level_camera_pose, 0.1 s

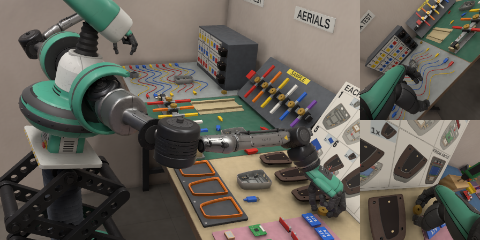R 406 654 866, 0 100 0, 89 0 -45, 25, tips 15 26 124, 23 67 125, 6 65 125, -10 40 66, -21 39 59. L -237 497 1784, 0 100 1, -100 0 -5, 50, tips 15 -14 125, 24 -79 125, 7 -80 125, -10 -40 66, -21 -39 59. Base. Camera 670, 1 42 91, 100 -4 0
R602664467500600500589500455025t500500500i500500500m500500500r500500500l500500500 L441624696500600501400500495050t500500500i500500500m500500500r500500500l500500500 B500500500

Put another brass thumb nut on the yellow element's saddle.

R602664467500600500589500455018t500504500i500496500m500495500 Lt500501500
